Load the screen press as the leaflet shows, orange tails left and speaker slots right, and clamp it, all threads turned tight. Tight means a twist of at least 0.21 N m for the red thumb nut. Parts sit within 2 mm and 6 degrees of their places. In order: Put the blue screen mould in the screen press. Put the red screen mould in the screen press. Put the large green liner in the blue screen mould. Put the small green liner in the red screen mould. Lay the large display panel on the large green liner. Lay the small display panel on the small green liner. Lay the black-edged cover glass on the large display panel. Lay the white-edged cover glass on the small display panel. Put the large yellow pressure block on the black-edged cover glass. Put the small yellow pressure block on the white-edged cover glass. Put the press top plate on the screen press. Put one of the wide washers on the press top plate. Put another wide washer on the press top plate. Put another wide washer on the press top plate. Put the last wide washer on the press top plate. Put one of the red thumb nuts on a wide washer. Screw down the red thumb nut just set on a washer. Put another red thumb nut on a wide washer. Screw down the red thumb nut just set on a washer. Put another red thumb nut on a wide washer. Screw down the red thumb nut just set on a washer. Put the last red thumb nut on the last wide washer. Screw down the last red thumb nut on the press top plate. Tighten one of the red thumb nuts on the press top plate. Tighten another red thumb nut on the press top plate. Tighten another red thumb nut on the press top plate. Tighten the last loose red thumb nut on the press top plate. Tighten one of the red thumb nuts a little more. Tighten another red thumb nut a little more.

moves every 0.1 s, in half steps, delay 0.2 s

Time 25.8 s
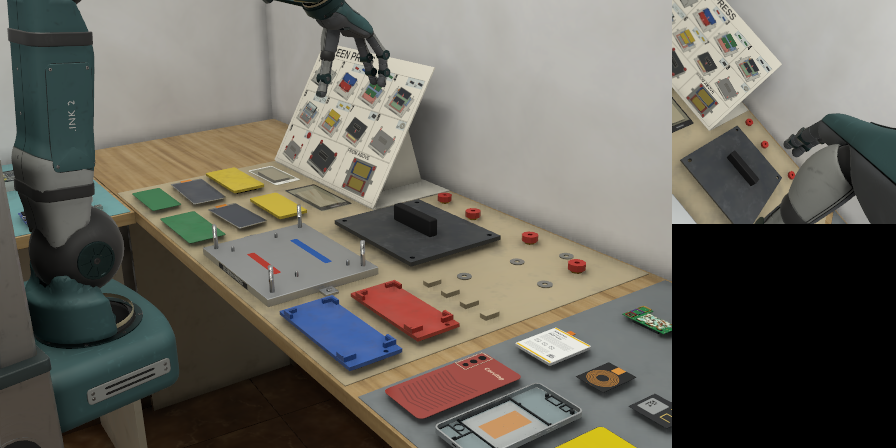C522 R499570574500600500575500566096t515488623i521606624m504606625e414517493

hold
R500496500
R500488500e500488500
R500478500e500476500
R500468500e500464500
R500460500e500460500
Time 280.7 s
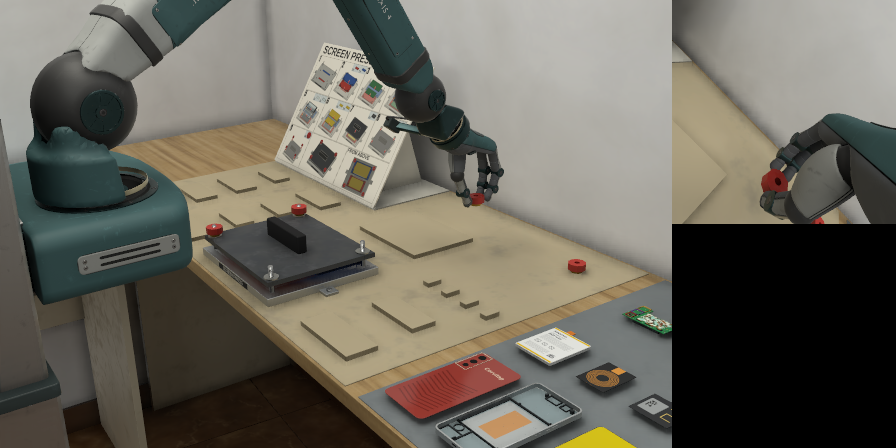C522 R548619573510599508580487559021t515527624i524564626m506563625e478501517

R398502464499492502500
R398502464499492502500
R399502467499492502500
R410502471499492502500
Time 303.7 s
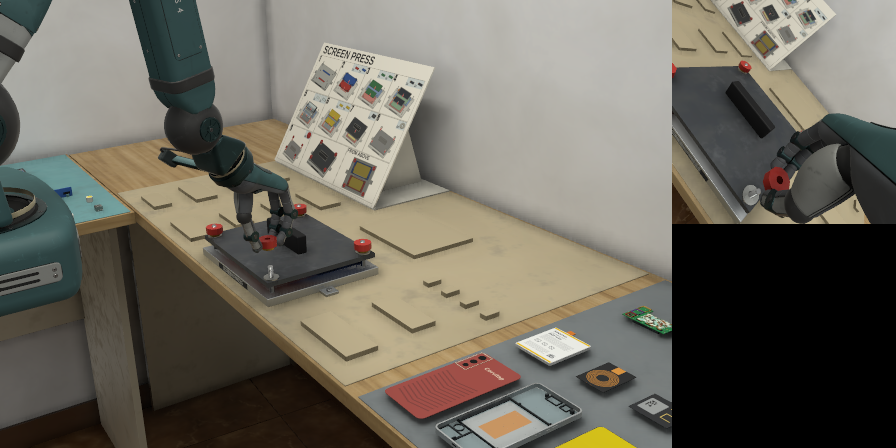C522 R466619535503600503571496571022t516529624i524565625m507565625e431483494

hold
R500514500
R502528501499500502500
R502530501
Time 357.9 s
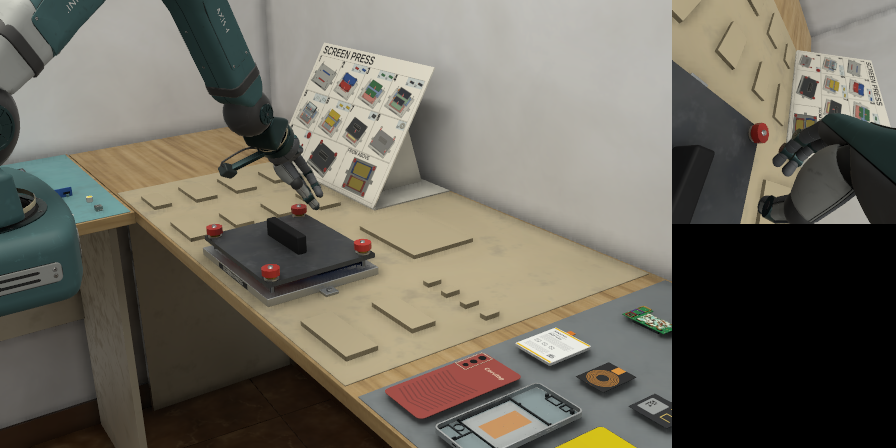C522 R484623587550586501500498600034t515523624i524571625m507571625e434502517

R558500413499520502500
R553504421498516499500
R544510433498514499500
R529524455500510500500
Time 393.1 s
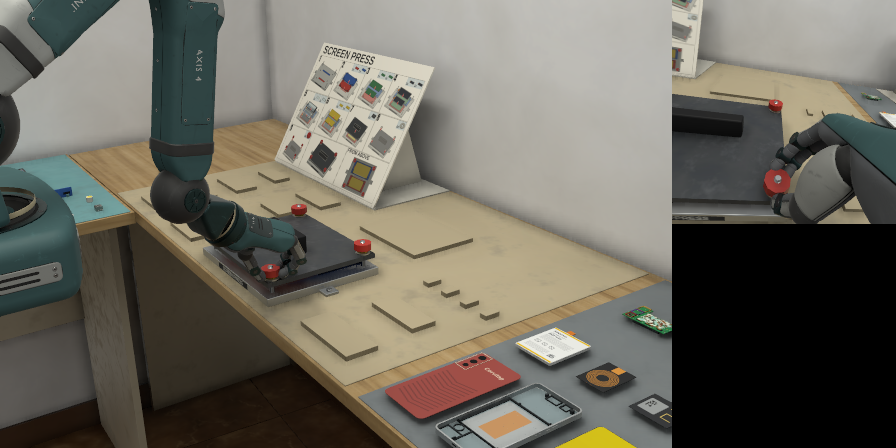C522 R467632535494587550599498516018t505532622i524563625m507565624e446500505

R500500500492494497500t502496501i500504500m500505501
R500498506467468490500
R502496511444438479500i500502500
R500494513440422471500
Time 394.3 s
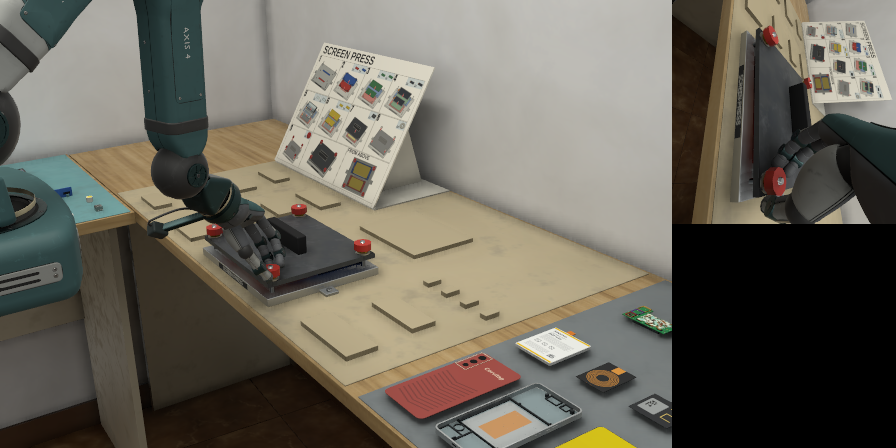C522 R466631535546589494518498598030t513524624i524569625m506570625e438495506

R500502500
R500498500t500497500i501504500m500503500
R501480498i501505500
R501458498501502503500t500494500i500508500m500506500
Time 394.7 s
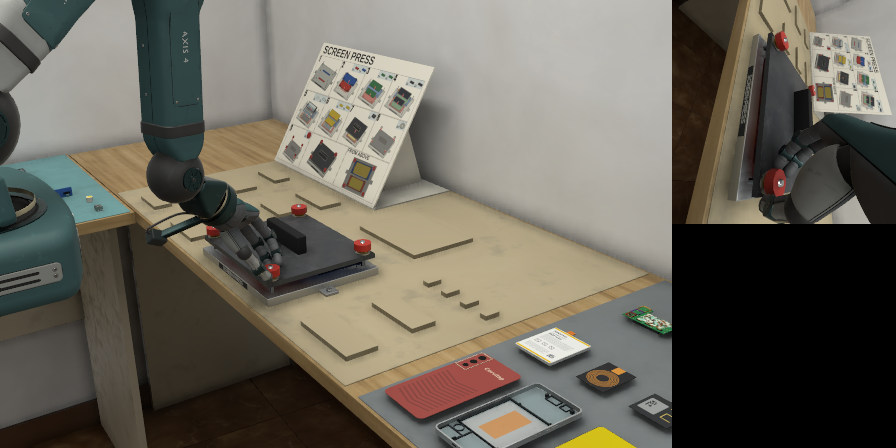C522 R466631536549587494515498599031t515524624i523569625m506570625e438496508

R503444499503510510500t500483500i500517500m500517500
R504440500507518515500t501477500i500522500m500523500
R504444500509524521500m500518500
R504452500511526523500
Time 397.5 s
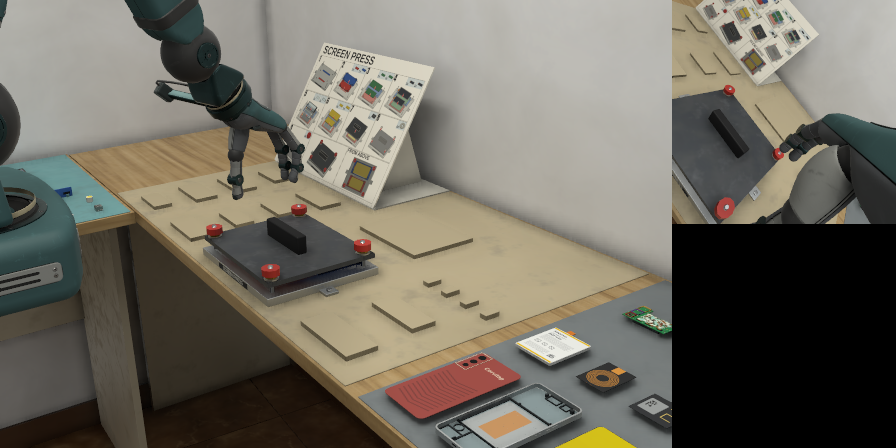C522 R467597535502600501570498571084t515498624i524596625m506596625e414471477

hold
hold
hold
hold
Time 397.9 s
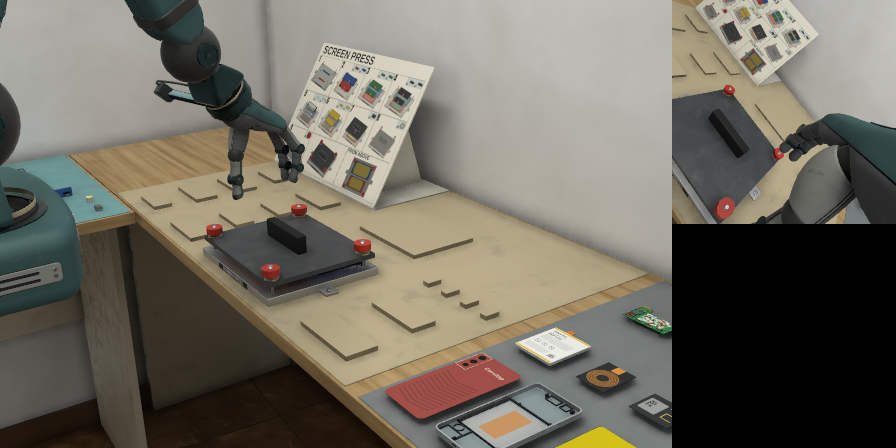C522 R467597535502600501570498571084t515498624i524596625m506596625e414471477

done
